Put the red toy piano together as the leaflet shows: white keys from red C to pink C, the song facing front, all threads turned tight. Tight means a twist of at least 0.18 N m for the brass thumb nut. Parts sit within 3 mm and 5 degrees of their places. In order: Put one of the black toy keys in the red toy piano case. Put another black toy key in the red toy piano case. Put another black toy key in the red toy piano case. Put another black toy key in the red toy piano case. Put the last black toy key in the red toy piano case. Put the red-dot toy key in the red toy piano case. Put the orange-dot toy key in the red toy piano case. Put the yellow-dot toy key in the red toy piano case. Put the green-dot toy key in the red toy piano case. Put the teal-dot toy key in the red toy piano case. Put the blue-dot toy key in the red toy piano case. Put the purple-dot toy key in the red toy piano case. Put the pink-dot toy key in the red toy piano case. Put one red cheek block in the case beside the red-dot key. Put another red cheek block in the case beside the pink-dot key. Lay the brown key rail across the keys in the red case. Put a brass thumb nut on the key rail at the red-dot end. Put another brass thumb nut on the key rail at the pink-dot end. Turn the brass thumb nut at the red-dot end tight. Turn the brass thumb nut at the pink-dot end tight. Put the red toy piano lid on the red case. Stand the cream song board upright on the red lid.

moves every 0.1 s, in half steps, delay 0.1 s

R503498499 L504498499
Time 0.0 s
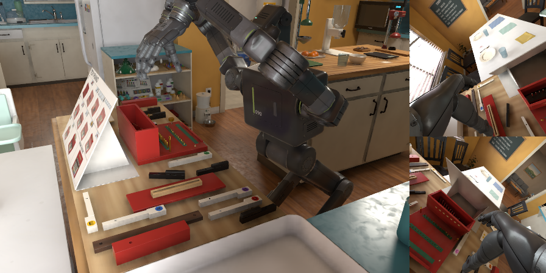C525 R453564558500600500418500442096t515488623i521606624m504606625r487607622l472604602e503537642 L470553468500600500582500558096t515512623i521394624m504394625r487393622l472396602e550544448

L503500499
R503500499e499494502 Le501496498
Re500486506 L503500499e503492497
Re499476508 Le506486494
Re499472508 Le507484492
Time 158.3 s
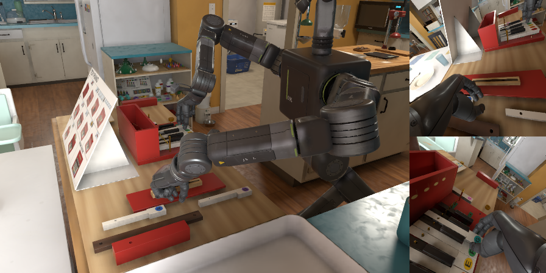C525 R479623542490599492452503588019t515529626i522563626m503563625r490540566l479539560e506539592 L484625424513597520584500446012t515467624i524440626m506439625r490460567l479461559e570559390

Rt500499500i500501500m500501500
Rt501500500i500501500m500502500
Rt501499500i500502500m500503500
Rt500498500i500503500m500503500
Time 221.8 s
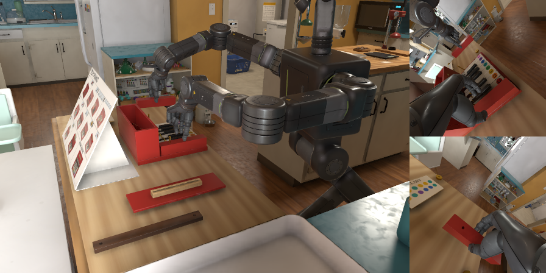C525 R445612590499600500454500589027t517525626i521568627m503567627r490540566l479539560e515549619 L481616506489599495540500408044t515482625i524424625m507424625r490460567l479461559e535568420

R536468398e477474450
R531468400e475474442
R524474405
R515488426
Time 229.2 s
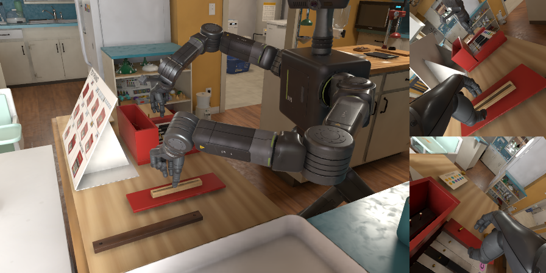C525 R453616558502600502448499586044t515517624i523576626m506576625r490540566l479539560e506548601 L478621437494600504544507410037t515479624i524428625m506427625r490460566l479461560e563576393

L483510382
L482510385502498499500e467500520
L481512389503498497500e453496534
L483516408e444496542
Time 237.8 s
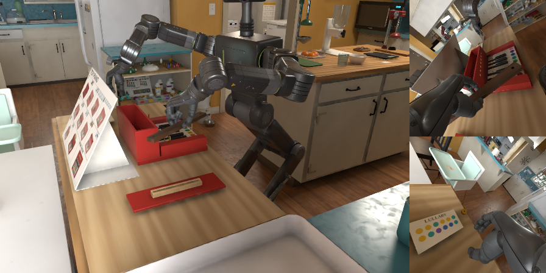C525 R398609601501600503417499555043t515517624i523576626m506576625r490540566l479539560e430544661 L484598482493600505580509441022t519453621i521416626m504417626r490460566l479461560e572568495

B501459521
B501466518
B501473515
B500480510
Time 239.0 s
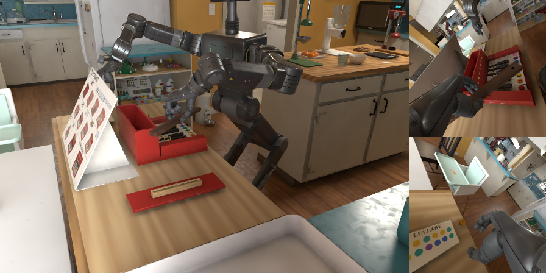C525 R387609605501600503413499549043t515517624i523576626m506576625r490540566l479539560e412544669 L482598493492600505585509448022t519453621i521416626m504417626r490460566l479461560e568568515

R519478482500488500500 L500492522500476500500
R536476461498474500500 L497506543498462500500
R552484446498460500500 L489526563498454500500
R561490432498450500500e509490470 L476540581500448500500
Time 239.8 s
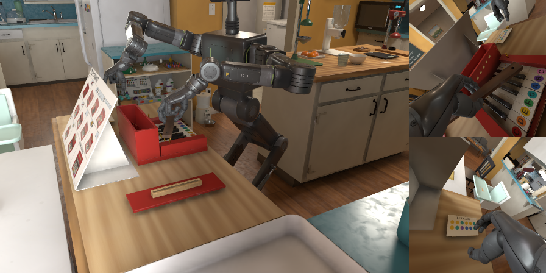C525 R404604583499600502400499502043t515517624i523576626m506576625r490540566l479539560e415541660 L473608516491600499600509501022t519453621i521416626m504417626r490460566l479461560e580568517

R560476425498448498500e516490463 L437514570498452500500
R556472427496450499500 L450510549498460502500
R550476435498454498500 L467512530500472502500
R538484449498466500500 L484506513500486502500
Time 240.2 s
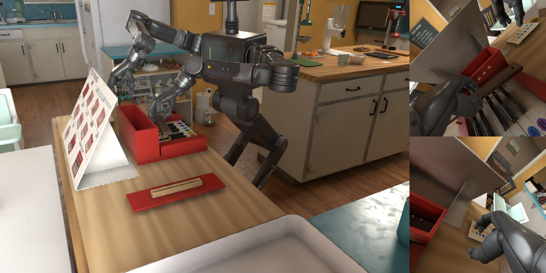C525 R416599568500600501406500467043t515517624i523576626m506576625r490540566l479539560e418539653 L462611528492600496595509530022t519453621i521416626m504417626r490460566l479461560e566567516

R526494465498478500500
R513498483
hold
hold
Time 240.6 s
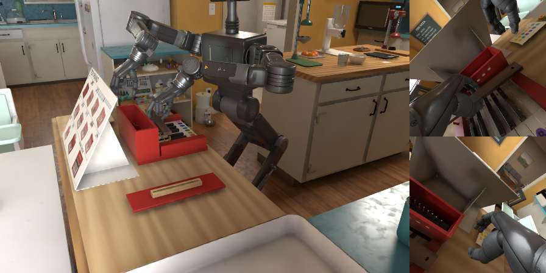C525 R421598561500600500411500454043t515517624i523576626m506576625r490540566l479539560e420540648 L460612528491600496594510534022t519453621i521416626m504417626r490460566l479461560e563567516

R499498504500498500500
hold
hold
hold
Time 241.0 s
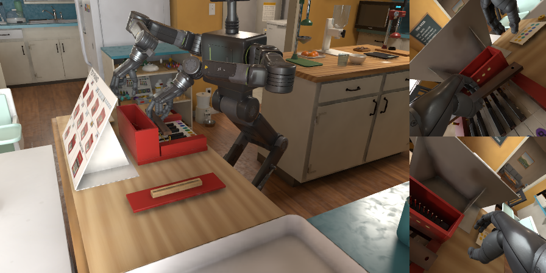C525 R420598561500600500412500453043t515517624i523576626m506576625r490540566l479539560e420540649 L460612528491600496594510534022t519453621i521416626m504417626r490460566l479461560e563568516

hold
hold
L502498502
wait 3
L503500504500494502500
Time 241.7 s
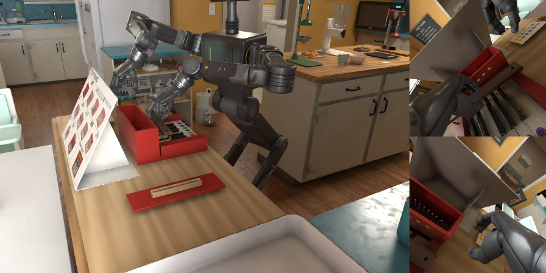C525 R420598561500600500412500453043t515517624i523576626m506576625r490540566l479539560e420540649 L461612528491600496594510534022t519453621i521416626m504417626r490460566l479461560e564568516

L505500503501490504500
L505500503501490506500
L504500501501492506500
L503502504
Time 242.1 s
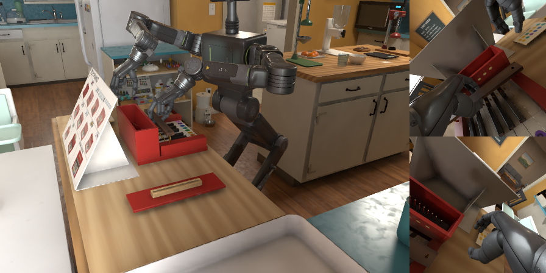C525 R420598561500600500412500453043t515517624i523576626m506576625r490540566l479539560e420540649 L461612528489599496591512539022t519453621i521416626m504417626r490460566l479461560e564568515

L503504504
L501506504
L500506502
L500506502
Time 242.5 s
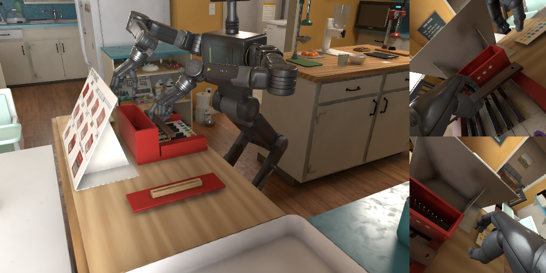C525 R420598561500600500412500453043t515517624i523576626m506576625r490540566l479539560e420540649 L462614528488599496591513540022t519453621i521416626m504417626r490460566l479461560e565569515

L500508502
L500512502
L500514502
L500514502
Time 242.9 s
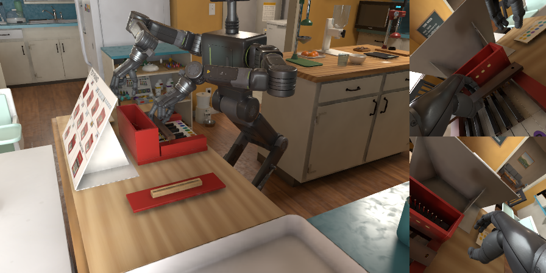C525 R420598561500600500412500453043t515517624i523576626m506576625r490540566l479539560e420540649 L461616528488599496591513540022t519453621i521416626m504417626r490460566l479461560e565570516

L500514502
L500512502
L500510502
hold
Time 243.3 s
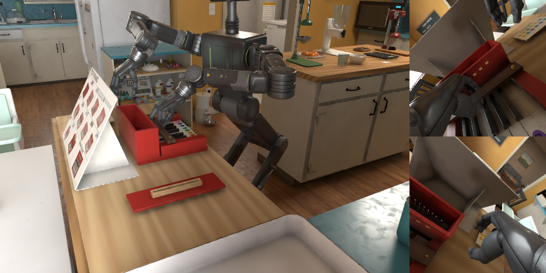C525 R420598561500600500412500453043t515517624i523576626m506576625r490540566l479539560e419540649 L461619528488599496591513540022t519453621i521416626m504417626r490460566l479461560e565572516

hold
hold
R489498516t500503500i500497500m500497500 Lt500489495i500508500m500506499
R473502529500502500500t500505499m500497499 Lt500496499i500503500m500502500
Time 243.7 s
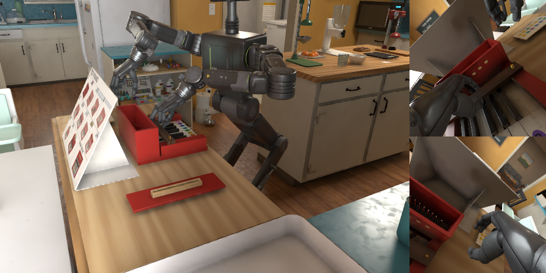C525 R420598561500600500412500453043t515518624i523576626m506576625r490540566l479539560e419540649 L461620528488599496591513540022t519453621i521416626m504417626r490460566l479461560e565573516

R454516549498512500500t501519496i499490498m500491497r500500498l500500498e483506540 L501498504t500501500i500499500m500499500
R439534559500522500500t500503500i500497500m500498500r499500500l499500500e480512546 Lt500501500i500499500m500499500
R432544567500530500500t499496501i500501500m500502501r500500501e479518544 Lt500501500i500498500m500498500
R428546567500534500500i501504501l500500501e480526538 Lt500502500i500498500m500498500
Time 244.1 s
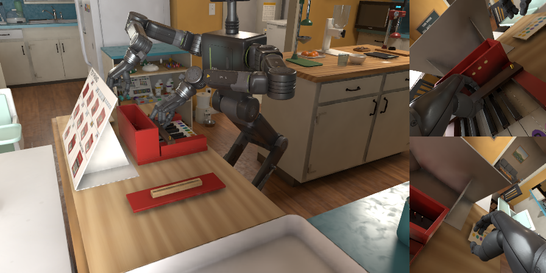C525 R410603571500600500407500462027t516528623i523569625m506570624r490540565l479539559e416541656 L461620529488599496591513540026t519455621i521414626m503415626r490460566l479461560e565573516

R427544570500538500500e482526538 Lt499510501i500494500m500495500
R426544568500540500500e485524533 Lt498526503i501488500m501490500e496496501
R425540568500542500500e487524531 Lt497533503i502487499m502490499
R424536566500540500500e489522528 Lt498527502i502493499m502494499
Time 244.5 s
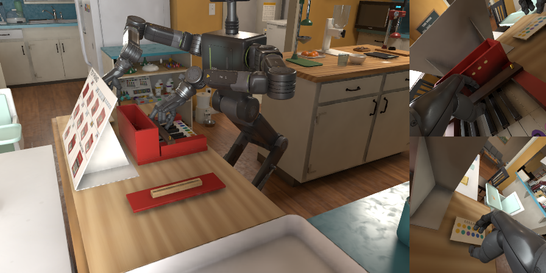C525 R395612584500600500401500488037t515521624i524572626m506573625r490540566l479539560e413546664 L461620529488599496591513540052t517472624i522404626m504407626r490460566l479461560e565573516

R423536568500540500500e490522526 L502492502i501499500m502497499
R420530567500538500500 L500482500t499510500i501502500
R420532567500534500500 L500470500t499504500i500504500m502497499
R423528562500528500500 L499460504i500504500
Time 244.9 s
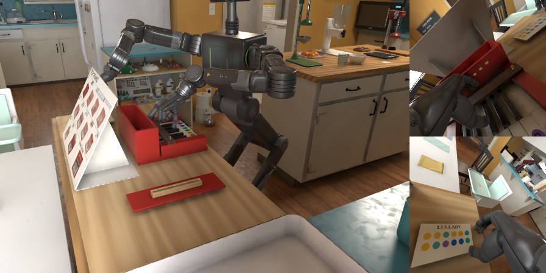C525 R379620597501600500401501515037t515521624i524573626m506573625r490540566l479539560e410550670 L462618529488599496591513540076t515494625i523401626m506405626r490460566l479461560e565572515

R438526549500518502500 L502466524500504498500i500504500
R459524533e498510513 L505480550499508496500i500504500e486482500
R479514518 L506492580501512496500i500504500m499500500
L508498604501514496500i500504500m499503501
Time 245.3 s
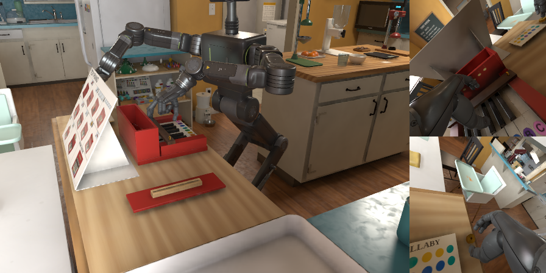C525 R368625606500600500403500526037t515521624i524573626m506573625r490540566l479539560e409555674 L462613535489599496592512537075t515495625i523407626m507403625r490460566l479461560e564569515

L508504618503516493500i500504500m499504501
L506506619503516493500m500505501
L505510621503518491500m500505500e429496510
L503514621501518492500m500505500e418496516
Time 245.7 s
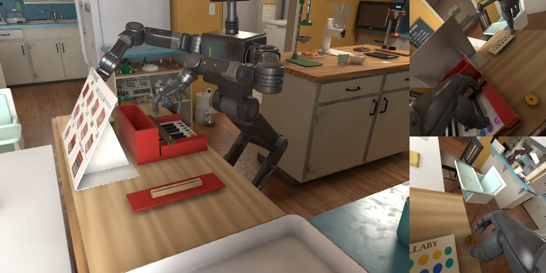C525 R367625607500600500403500526037t515521624i524573626m506573625r490540566l479539560e409555675 L463614558493600499596507527071t515495625i523411626m506408626r490460566l479461560e555568516

L500522614501520492500e416502521
L496534604501522492500e423514522
L498546571501518494500
L498548537501512496500
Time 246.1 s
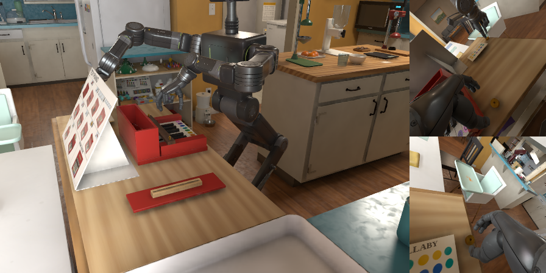C525 R367625607500600500403500526037t515521624i524573626m506573625r490540566l479539560e409555675 L463620580499600499599501513069t515495625i523411626m506412626r490460566l479461560e538569520

L502534512
hold
hold
hold
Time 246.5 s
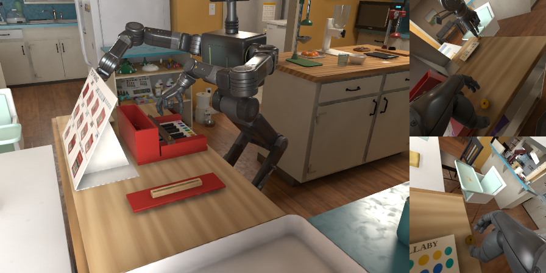C525 R367625606500600500403500526037t515521624i524573626m506573625r490540566l479539560e409554675 L462625583500600500600500509069t515495625i523411626m506412626r490460566l479461560e535573522

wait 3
R504496497 L502498498
hold
L504498497
hold
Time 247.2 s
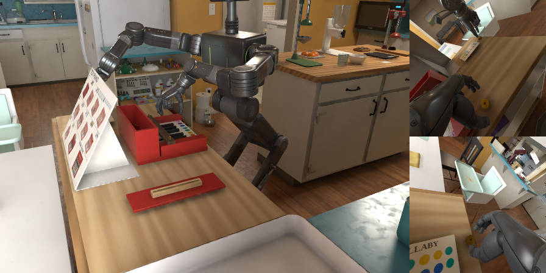C525 R367625606500600500403500526037t515521624i524573626m506573625r490540566l479539560e409554674 L462625583500600500600500510069t515495625i523411626m506412626r490460566l479461560e535573522

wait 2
Lt500497500i500505500m500505500
Lt500491500i500510500m500511500
Lt500490500i500511500m500512500
Lt500490500i500511500m500507500
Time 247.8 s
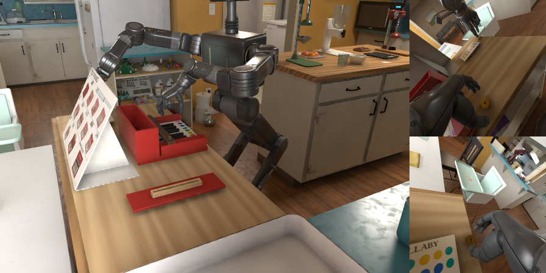C525 R367625606500600500403500526037t515521624i524573626m506573625r490540566l479539560e409554674 L463625583500600500600500510060t515492625i523416626m506417626r490460566l479461560e535573521

Lt500491500i500505500m500506500
Lt500499499m500504499
Lt501484497i500510498m500511497r500500498l500500498
Lt500498500i500502500m500501500r500500499l501500500
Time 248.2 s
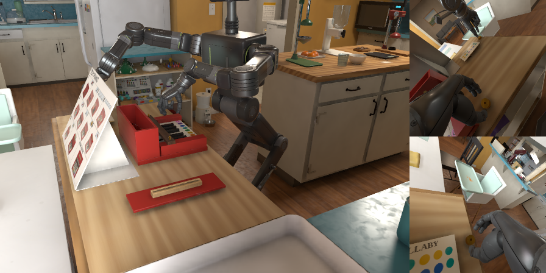C525 R367625606500600500403500526037t515521624i524573626m506573625r490540566l479539560e409554674 L463625583500600500600500510040t515481625i523426626m506426626r490460566l479461560e535573521

Lt501488498i500506499m500505499r500500499l500500499
Lt499505501i500496501m500495501r500500501l500500501
hold
Lm500496501
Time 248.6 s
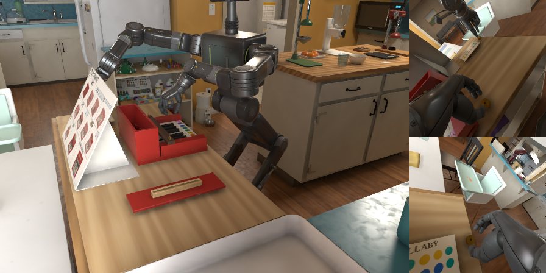C525 R367625606500600500403500526037t515521624i524573626m506573625r490540566l479539560e409554674 L463625583500600500600500510026t516472623i523431625m506431624r490460565l479461559e535573521

hold
hold
L502506500
L502520500
L502532500
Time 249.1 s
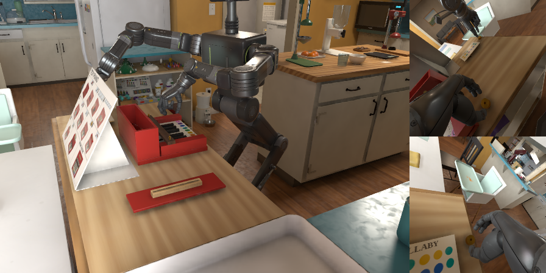C525 R367625606500600500403500526037t515521624i524573626m506573625r490540566l479539560e409554674 L463626583500600500600500509037t515479624i523428626m506427625r490460566l478461560e535573521

L502534500
L502526500
hold
hold
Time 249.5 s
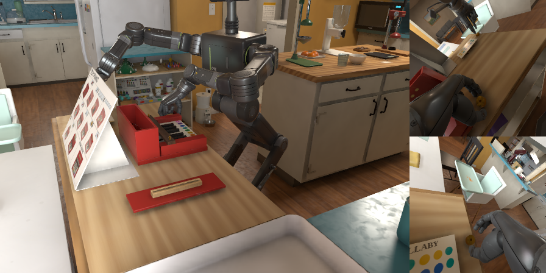C525 R367625606500600500403500526037t515521624i524573626m506573625r490540566l479539560e409554674 L462632583500600500600500510037t515479624i523428626m506427625r490460566l478461560e535578522

hold
Lt501491500i498507500m498507500
Li498509500m498509500
Lt501493500m498508500
hold
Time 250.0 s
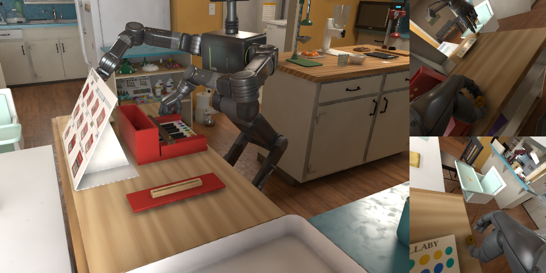C525 R367625606500600500403500526037t515521624i524573626m506573625r490540566l479539560e409554674 L462633583500600500600500510025t515473625i522433626m505433626r490460566l478461560e535578522

Lt501496500i499504499
Lt501494499i499506498
Lt501493499i499508498
Lt501492498i499509497
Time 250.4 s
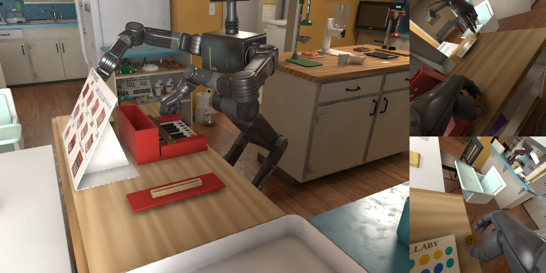C525 R367625606500600500403500526037t515521624i524573626m506573625r490540566l479539560e409554674 L462632583500600500600500510021t516471625i521435626m504437625r490460566l478461560e535578522

Lt501491497i499509497
Lt501490496i500510497
hold
hold
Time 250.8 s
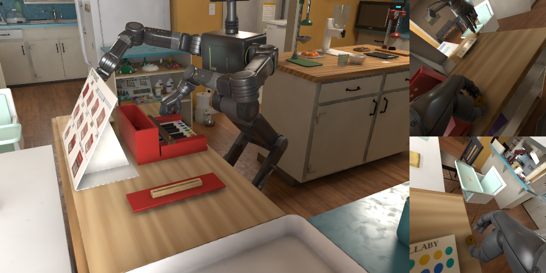C525 R367625606500600500403500526037t515521624i524573626m506573625r490540566l479539560e409554674 L462633583500600500600500510020t515471624i520436625m504437625r490460566l478461560e535578522

hold
L502476498500492500500
L503454491500482500500e492470499
L502432475500466500500e492458499
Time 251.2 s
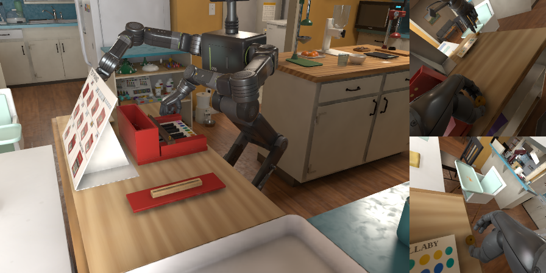C525 R367625606500600500403500526037t515521624i524573626m506573625r490540566l479539560e409554674 L462631582500600500599500511020t515471624i521436625m504437625r490460566l478461560e535578522

L503426457500450500500e496454499
L505434436500442500500e506460497
L507448422500440500500
L509462409500438500500
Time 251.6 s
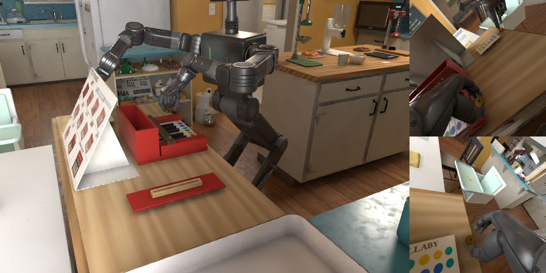C525 R367625606500600500403500526037t515521624i524573626m506573625r490540566l479539560e409554674 L463618575500600500591500541020t515471624i521436625m504437625r490460566l478461560e535569522

R504498499 L510470405500438500500
L510478397498438500500
L512480394498440500500e523488492
L512482392500440498500e521488492
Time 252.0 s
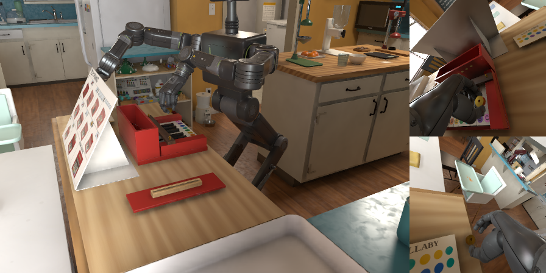C525 R368625606500600500403500526037t515521624i524573626m506573625r490540566l479539560e409554674 L464612555500600501565500576020t515471624i521436625m504437625r490460566l478461560e539566520

L513484390500440498500e517490495
L515486386498438500500e512494498
L515488386498440500500e508492499
L515490386498438500500e506480499
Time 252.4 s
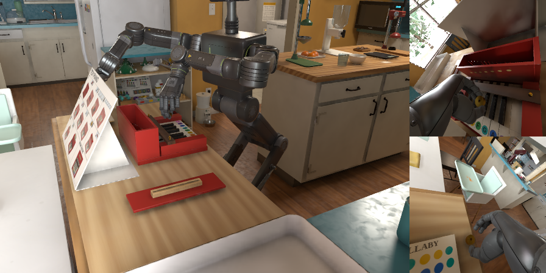C525 R368625606500600500403500526037t515521624i524573626m506573625r490540566l479539560e409554675 L466609533500600501528499596020t515471624i521436625m504437625r490460566l478461560e543564519

L515492390500438500500e498474502
L517496398500440500500e489470506
L515502410498444500500e481482507
L511510435498456500500e477500506
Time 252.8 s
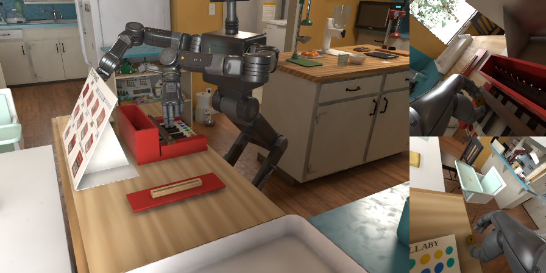C525 R368625606500600500403500526037t515521624i524573626m506573625r490540566l479539560e409554675 L469608510500600501485499599020t515471624i521436625m504437625r490460566l478461560e543560519

L507516460498468500500e481508505
L505512481
L503504495498494500500
hold
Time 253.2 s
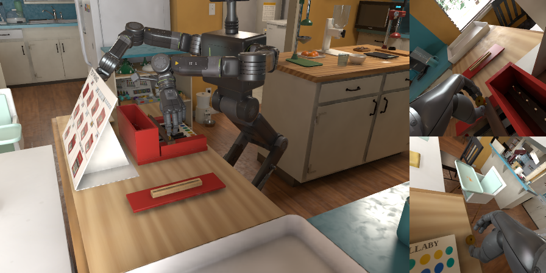C525 R368625606500600500403500526037t515521624i524573626m506573625r490540566l479539560e409554675 L470611500500600500462500593020t515471624i521436625m504437625r490460566l478461560e540560520

hold
hold
hold
hold
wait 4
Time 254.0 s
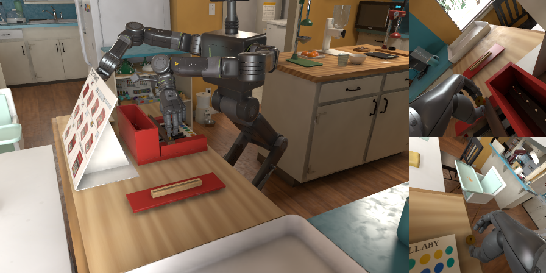C525 R368625606500600500403500526037t515521624i524573626m506573625r490540566l479539560e409554675 L470611500500600500462500592020t515471624i521436625m504437625r490460566l478461560e540560520

L503498504500500498500
L501500506499500496500e489492504
L501502506497500496500e491484506
L503502504497500496500e493484505
L503500504
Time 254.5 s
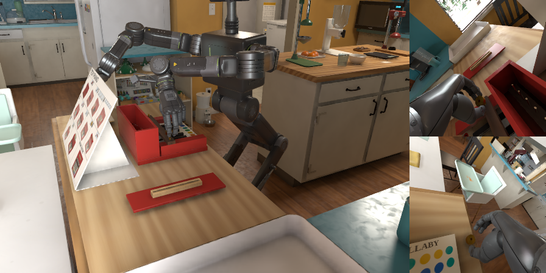C525 R368625606500600500403500526037t515521624i524573626m506573625r490540566l479539560e409554675 L470612501502600499462502592020t515471624i521436625m504437625r490460566l478461560e539559521

L503506504
L502506502
L502506500
L502506500
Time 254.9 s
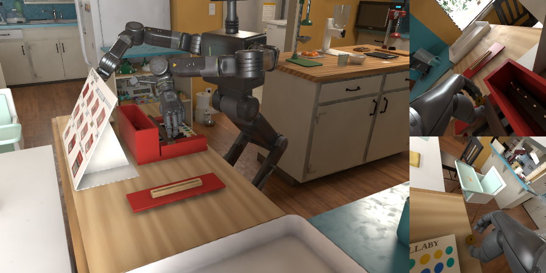C525 R368625606500600500403500526037t515521624i524573626m506573625r490540566l479539560e409554674 L471613501503600499462502592020t515471624i521436625m504437625r490460566l478461560e538558521

L502508502
L502508502
L502506502500502500500
L502502502500510500500
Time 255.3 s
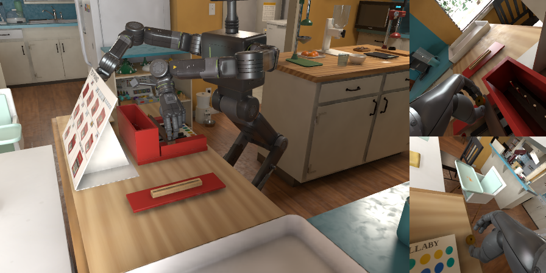C525 R368625606500600500403500526037t515521624i524573626m506573625r490540566l479539560e409554674 L471615501503600499462502592020t515471624i521436625m504437625r490460566l478461560e538559521

L502500502500522500500
L502498502500540500500
L502498502500556500500
L502498502500566500500
